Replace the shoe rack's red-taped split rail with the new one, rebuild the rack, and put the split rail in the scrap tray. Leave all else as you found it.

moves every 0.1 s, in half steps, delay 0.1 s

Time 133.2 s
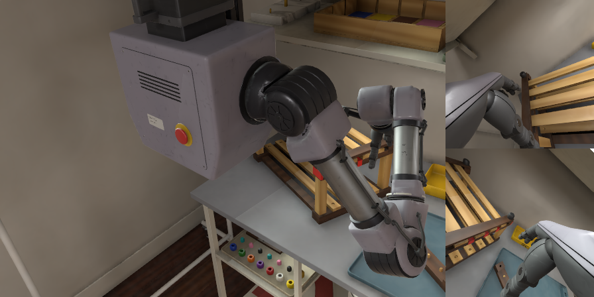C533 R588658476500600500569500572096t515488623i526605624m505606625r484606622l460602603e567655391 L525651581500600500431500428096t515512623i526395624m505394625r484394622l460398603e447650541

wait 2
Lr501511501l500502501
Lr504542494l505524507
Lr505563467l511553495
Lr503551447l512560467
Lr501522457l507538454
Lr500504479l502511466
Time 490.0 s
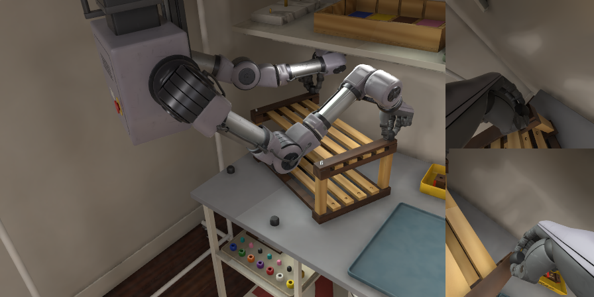C533 R608672522500600500572500569022t515528624i522565625m505565625r489540563l473538556e521656484 L567672613500600500543500410021t515472624i522436625m505435625r489460564l473463558e501631562

R501500502500600500500t502515496i499493498m500492497r500500497l500500498 L498500500500598500500t500487497i500505499l500500498
R501500502498608500500t502517495i499492498m500491497r500501497l500501498 L496500499500606500500t500485496i500506498m500508497r500500497l500500498
R501500502498610500500l500501498 L496500499502608500500t500483495i499507498m500509496r500499497l500500498
R501500502498608500500r500501498l500501498 L498500500502608500500m500510496l500499498
R501500502498608500500r500501498l500501498 L498500500500608500500t500483495r500499497l500499498
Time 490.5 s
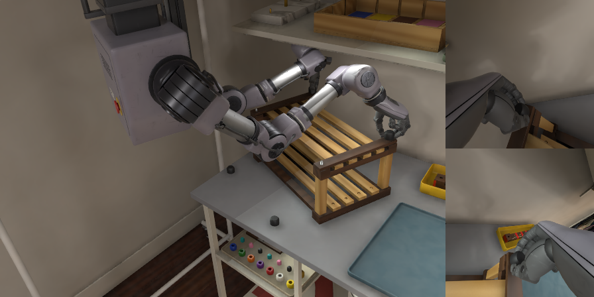C533 R608672522499600500599501489021t514528624i522564625m505565625r488541558l473539553e514653498 L566672613500600500459500409020t516471624i522437625m505435625r488459559l473463555e488651556

R501500502498608500500 L498500500500608500500l500499498
R502500500498604500500 L498500500498604500500
R502500500498592500500t503517495r500501499l500501499 L500500500498594500500r500499499l500499499
R502500500500570498500t502513497i500494499m500493498 L500500502498572500500t500487496i500505498m500507497
R500500498500546500500t501504499i500498499m500498499 L500500502498546500500t500496499i500502500m500503499
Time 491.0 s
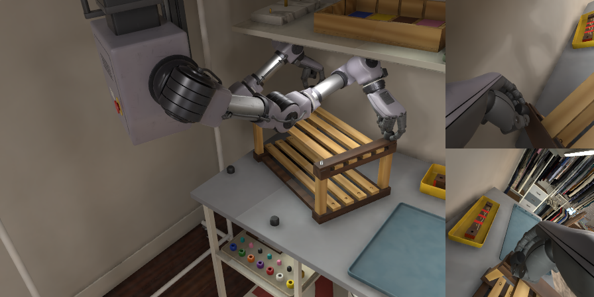C533 R608672523500600500549500413021t514528624i522564625m505565625r488542556l472540551e525634505 L566672613500600501402500480020t516471624i522437625m505435625r488458556l473461552e481656568

R500500498500520500500t500499500i500501500m500501500r500499501l500499501 L500500502498520500500t500501500i500499500m500499500r500501501l500501501
L500500500
R500500500502496500500i500501500m500501500 L500500500498496501500i500499500m500499500
R500500502502470500500t500499500i500501500m500501500 L500500500498470501500t499501500i500499500m500499500
R500502502500440500500t500497500i500503500m500503500 L502500499500440500500t499503500i500497500m500497500
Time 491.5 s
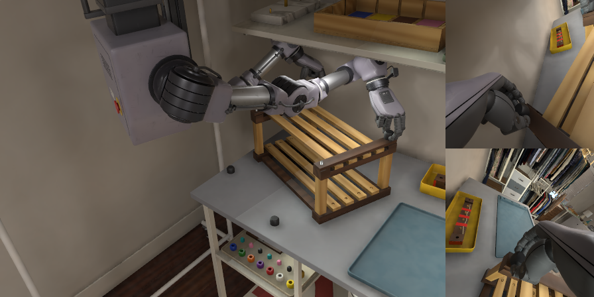C533 R609672522500600500531500405025t514526624i522566625m505567625r488542557l472539552e530626506 L566672613500600500400500500024t516473624i522435625m505434625r488458557l473462553e481655574

R496502499500414500500m500503500 L500502498500414500500t500504500i500496500m500496500
R498500500500398500500i500502500 L502500499500398500500t500503500
R498500500498392500500i500501500 L502500500500392500500t500501500r500501502l500500501
R498500500498394500500t501500500i500502500r500499504l500499503 L504500499502392500500i500499500r500501505l500501504
R499500498500392500500r500499505l500499505 L504500501502392500500i500499500r500501506l500501505
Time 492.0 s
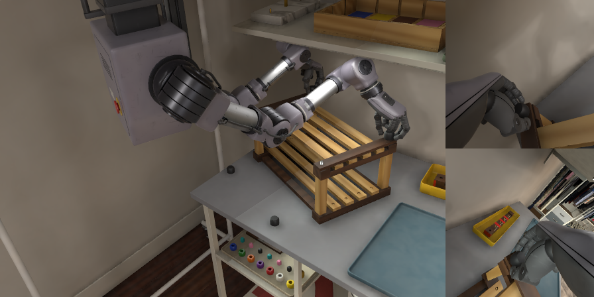C533 R608672523499600500589501454031t514524624i522569625m505570625r488542557l472539552e516648502 L566672613500600499428500430032t516477624i522431625m505429625r488459557l473462553e484655559

R499498498500392500500t501499500r500499506 L504498501502392500500i500499500r500501506l500500505
R498498500500392498500i500501500r500499505l500499504 L504498501500392500500i500499500r500500504
R500498500500394500500t500501501i500498500m500498500r500500504l500499504 L501498502500392500500t500498500i500501500m500502500r500500503l500500502
R500498498501410502500t500505501i500495500m500495500r500500503 L501498502500410502500t500495500i500504500m500505500
R500498498501428502500t500508500m500495500l500500501 L501498502500430502500i499508500m500505500
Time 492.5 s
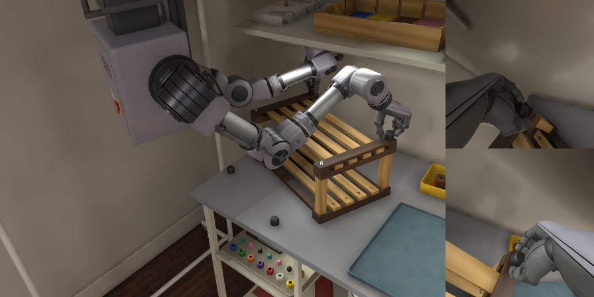C533 R608672522501600499587500549032t515523624i523570625m505570625r489540565l473538558e517656489 L567672613501600500520499402032t515477624i523430625m505430625r489460565l473462559e497640559

R499500498502454500500t500506500i500495500m500495500 L500498502502454500500t499495500i500504500m500505500
R500500500501480502500t500502500i500499500m500499500 L498500501500480500500t500501500i500504500m500501500
Rt500508498i500496499m500496498r500500499l500500499 Lt500496499i500501500m500503499
R500502500500504502500t501516495i500493498m500493497r500500497l500500497 L500502500500504500500t501489497i500504499m500505498r500500498l500500498
R500502500500530500500t501520493i499491497m500491496 L500502498500532500500t501485496i500504498m500506497r500500497
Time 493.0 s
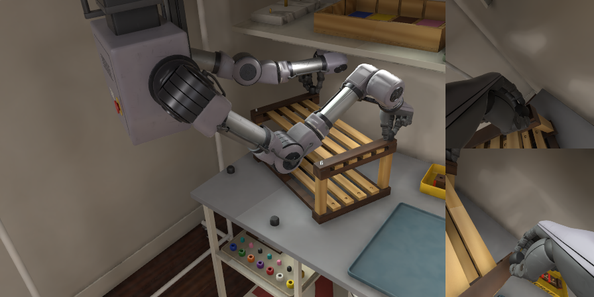C533 R608672522500600500564500577024t515527625i522566625m505566626r489540566l473538559e523655483 L567672614501600500553500415024t515474625i522436625m505434626r489460566l473463560e503626563

R500500502500560500500t501518494r500500497 L500502498500562500500l500500497
R500500502500588500500t502519494m500490496r500500497l500500498 L499500498500586500500i500506499m500507498r500500497
R501500502500602500500i499491498l500500498 L498500500500600500500t501486497i499507499m500508498r500500497l500500498
R501500502498608500500r500500497l500500498 L496500499502608500500t501484496i499508498m500509497l500500498
R501500502498608500500r500500497l500501498 L496500499502608500500t501482495r500500497l500500498
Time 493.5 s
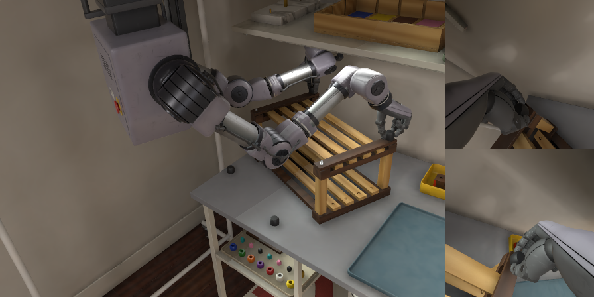C533 R608672522499600501596500528021t514529624i522565625m505566625r489540561l473538555e515656492 L567672613500600499497499400021t516472624i522437625m505435625r489460562l473463556e494645557

R502500500498610500500 L496502499502608500500i499508497m500509496l500500498
R502500500498608500500r500501497l500501498 L498502501500606498500r500499497l500499498
R502500500498610500500 L498500500500608498500l500499498
R501500502498604500500 L498500501500606500500
R502500500500590500500r500501499l500501499 L500500500500592500500m500509497r500499499l500499498
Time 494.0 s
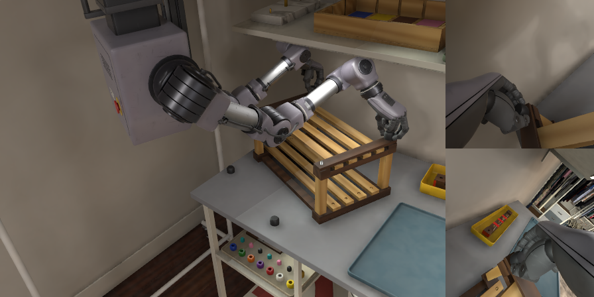C533 R608672523500600500576500435021t514529624i522564625m505566625r488541557l473539553e519644503 L566672613500600501415500447020t516471624i522437625m505435625r488459558l473462553e483656561

R502498500500572500500t502514496i500494498m500492497 L500500502498574500500t500487496i500506498m500507497l500499499
R500498498500546500500t501505499i500498499m500497499 L500500500498546500500t500495499i500502499m500502499l500500501
R500498498500520502500t500499500i500501500m500501500r500499501l500499501 L500500502498520500500t500501500i500499500m500499500r500501501l500501501
hold
R500500500500496500500i500501500m500501500 L500500500498496500500t500501500i500499500
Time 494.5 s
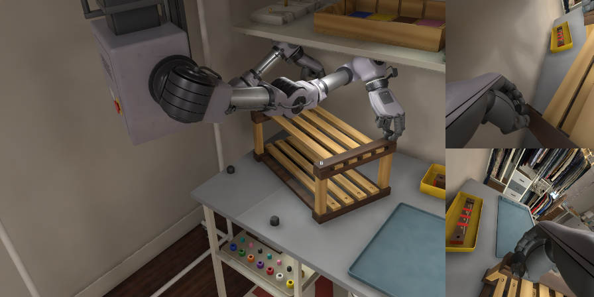C533 R609672522500600499530499405023t514528624i522565625m505567625r488542556l472539552e530626506 L566672613500600501400500501023t516472624i522436625m505434625r488458557l473461552e481655573

R500502502502470500500t501500500i500501500 L500500500498468500500m500499500
R500502502502440500500t500498500i500503500m500503500 L502502500500440500500t500503500i500497500m500497500
R498500500500414500500t500496500i500504500m500504500 L502502499500414502500t500504500i500496500m500496500
R496500499498400500500 L502500499500398502500l500500501
R496500499498396500500i500502500m500501500r500499504l500499503 L502500499500394500500t499501500i500498500r500501504l500500503
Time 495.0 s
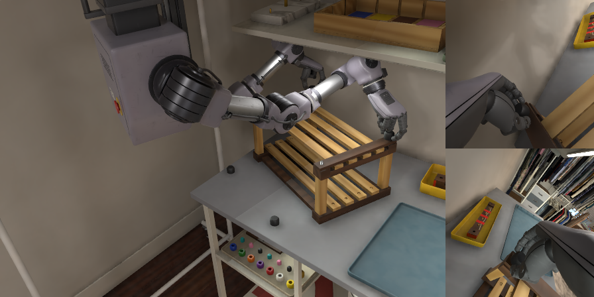C533 R609672523500600501565501424029t514525624i522569625m505570625r488541557l473539553e522640504 L566672613500600500407500462029t516476624i522433625m505431625r488459558l473462552e482656565

R496500499500390500500i500501500m500499500r500499506l500499505 L504500499502392499500t499500500i500498501r500501506l500501505
R499500498500390500500t501500500r500499506l500499505 L504500501502390500500r500501506l500501505
R500498498500394500500r500500505l500500504 L504498501502392500500i500499500r500500504
R500498500500392500500 L504496501500390500500r500500503l500500502
R499498498502396500500t500502500i500498500m500498500r500501502 L502498500500396500500t500498500i500503500m500502500
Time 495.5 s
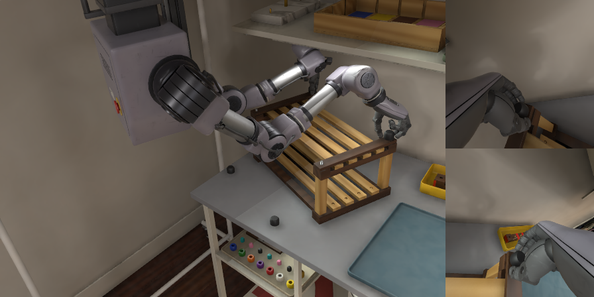C533 R608672523500600499599501512033t515523624i523571625m505571625r489540564l473537558e514655495 L566673613500600499481500402033t515477624i523429626m505429625r489460564l473463558e491648556

R500500498502406500500t500505500i500495500m500495500 L501498502502406500500t500495500i500505500m500505500
R500498498502426500500m500495500r500500501 L501498502502426500500t500495500m500505500
R500498500502458500500t500504500i500495500m500495500 L499498504500458502500t500495500i499505500m500506500
Rt500499500i500495500m500495500 Lt499500500i500505500m500501500
R500500500500498502500t500505499i500498499m500498499 Lt500498499i500501500m500502499
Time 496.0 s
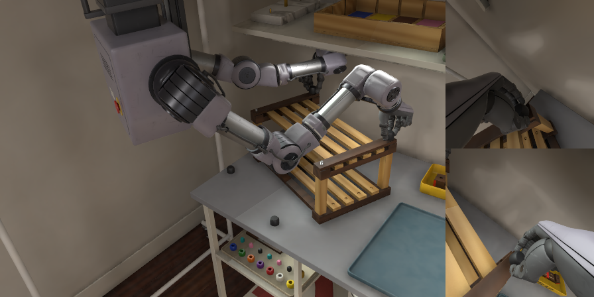C533 R608672522501600500567499574025t515526625i522566625m505566625r489540566l473538559e522656483 L567672613500600501550500414025t515474625i522435625m505433626r489460566l473463559e503628563

R498502500500500502500t501513497i500496499m500496498r500500497l500500498 Lt501490498i500502499m500505498r500499499
Rt502520494i500493498m500494497 Lt502484496i500504498m500507497r500500497l500500497
R500500500t502519494i499492498m500493497r500500497l500500497
R500500500500510500500t502519495i499490497m500491497r500500497 L500500500500510500500i500506498m500508497r500500497
R500500500500536500500t502518495r500500497l500500498 L500500498500536498500r500500497l500500498
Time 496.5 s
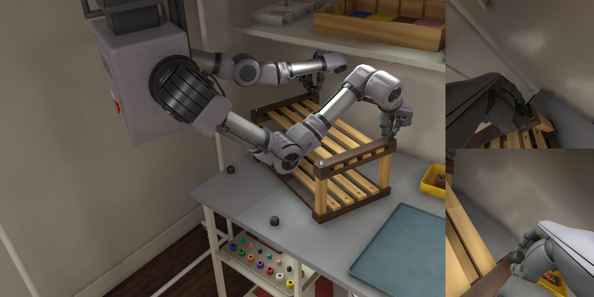C533 R608672522500600500566500575022t515529624i522566625m505565625r489540563l473538557e522655483 L567672614500600500551500414022t515472624i522436625m505434626r489460564l473463557e503627563

R500500502500564502500r500500497l500500498 L499500496500564498500r500500497l500500498
R499500504500588500500r500500497l500500498 L497500497500586500500t500486496m500508497r500500497l500500498
R499500504500602500500 L498500500502602500500t499485496i500506499m500509497r500499497l500499498
R499500504500608500500r500501497l500501498 L496500499502608500500t499483495i499507499m500510497r500499497l500499498
R501500502498610500500 L496500499502608500500t499482494i499507498l500499498
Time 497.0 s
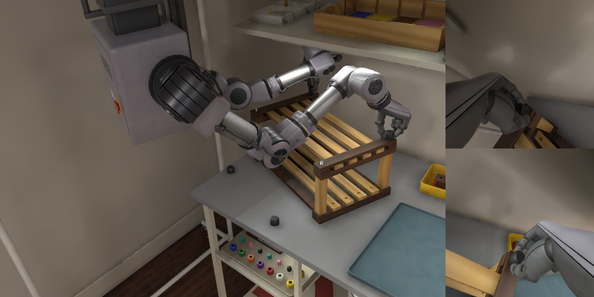C533 R608672522499600501597500523021t515528624i522565625m505565625r489540559l473538554e514656493 L567672613500600500492500400021t516471624i522437625m505434625r489460559l473463554e493646556

R501500502498610500500 L498502500500608500500m500510496r500499498
R501500502498610500500r500501499l500501498 L498502501500610500500l500499499
R503500503498610500500 L498500500500610500500
R504500501498602500500 L498500500498602500500r500498499l500499499
R502500500500586500500r500501499l500501499 L500500502498586500500
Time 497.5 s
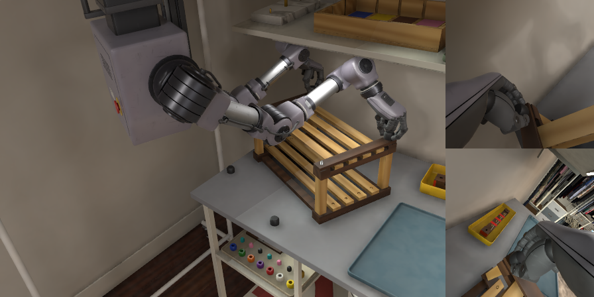C533 R608672523500600500572500431021t514528624i522565625m505565625r488542556l472539551e520643504 L566672613500600501412500453020t516471624i522437625m505434625r488458556l473461552e482656562

R500500498500566500500t502511497i500494498m500495498r500501500l500501500 L500500502498566500500t500489497i500504499m500506498r500499500
R500500498500538500500t500502500i500499500m500499500r500500501l500500501 L500500500498538500500t500498500i500501500m500501500r500501501
R500500498500516500500t500499500i500501500m500501500r500499501l500499501 L500500500498516500500t500501500i500499500m500499500l500500501
Rr500499500l500499500 Lr500501500
R500500502500490502500t501500500i500501500m500501500 L500500500498490500500i500499500m500499500
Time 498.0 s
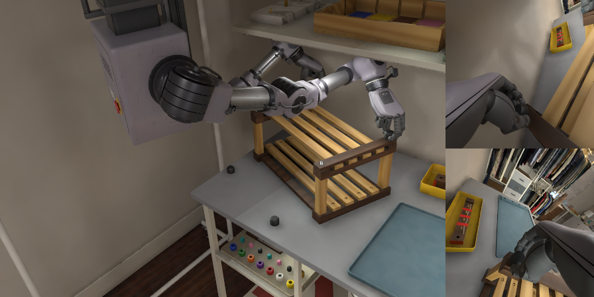C533 R609672522501600500530500405024t514527625i522566625m505566625r488542557l472540551e530626506 L566672613501600501400501501022t516472624i522437625m505433626r488458556l472460551e480655573

R500500502500460502500t501500500i500501500m500501500 L500500500498460500500t500501500i500499500m500499500
R498502501500430500500t500496500i500504500m500504500 L500502498500430502500t500503500i500496500m500496500
R496502499500408500500i500505500m500505500 L502502499500408502500t500504500i500495500m500496500
R496500499500396500500i500503500 L502500500500396500500i500495500
R498500500500394498500m500501500r500500501l500500501 L502500500500392500500t500501500i500498500r500501503l500501502
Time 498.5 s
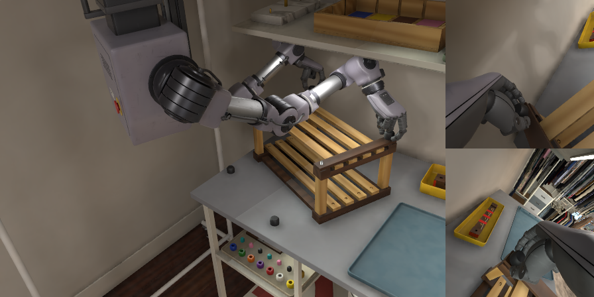C533 R608673523499600500569501428032t514523625i523570625m505570626r488541556l472539551e521641504 L566673613500600500410500457030t516476624i522432625m505429626r488458556l472460552e482656564

R499500498500392498500t501500500i500499500r500499505l500499504 L504500499502392500500i500499500r500501505l500501504
R499498498498392500500l500499505 L504498499502392500500t499500500m500501499r500502507l500501505
R499498498498392500500r500499506l500499505 L504498501502390500500i500499500r500501506l500501505
R498500500500390500500r500500505l500499504 L503498503502388500500r500501505
R500500500502398500500t500503500i500497500m500497500r500500505l500500504 L503498503502398500500t500497500i500502500m500503500r500500503l500501502
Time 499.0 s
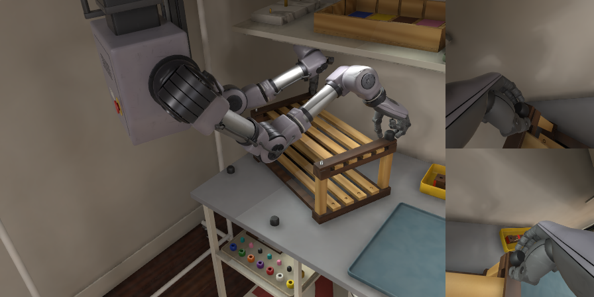C533 R608672523500600499598500517033t515522624i523571625m505571626r489540561l473538556e514655494 L566673613500600499486499401032t515477624i523430625m505429625r489460563l473462557e491647556

R500500498502414500500t500505500i500495500m500494500 L501498502500414500500t500495500i499505500m500506500l500500501
R499500498501434502500t500505500i500495500l500500501 L500498502500436500500i499509500m500509500
R498500500500462502500t500505500i500495500m500494500 L498498501500464500500t500496500i500504500m500505500
R500500500500484502500t500505500i499495500m500499500 L498500501500484500500t500501500i500504500m500499500
Rt500505498i500498499m500497498r500500499 Lt501494499i500501500m500503499
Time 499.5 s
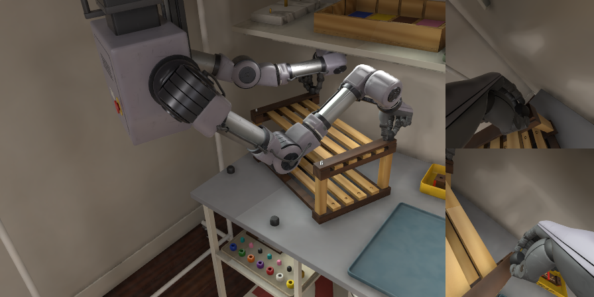C533 R608672522501600499565500576024t515527625i522565626m505566626r489540566l473538560e522655483 L567672613501600501552500414024t515474625i522436625m505435626r489460566l473462559e503628563

R500500498502512500500t501512496i500495498m500494497r500500497l500500498 L500500498500512502500t501487497i500504499m500506498r500500497l500500498
R500500500502540500500t501518494i499492497m500490496 L502500499498540501500m500506498
R500500500500570500500t502518495r500500497l500500497 L500502498500568500500t501488497r500500497l500500497
R501500502500592500500i499492498r500500497 L498500500500590498500t501487496i500506498m500507497r500500497
R501500502500604500500l500500498 L497500497500602500500t501485496m500508497l500500498
